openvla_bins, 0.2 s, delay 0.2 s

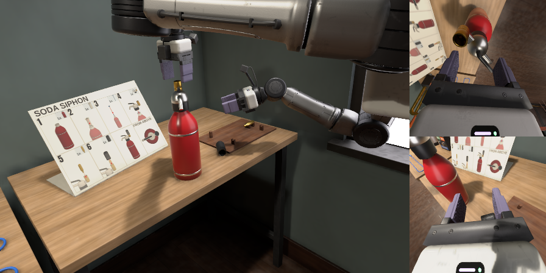R 75 -111 1032, -95 28 13, 0 -42 91, 54. L -82 -179 872, 7 91 41, 73 23 -64, 70. Base. Camera 518, -8 -91 -40

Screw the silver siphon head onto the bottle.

128 128 128 128 128 128 148 130 147 137 127 120 124 189 128 128 128
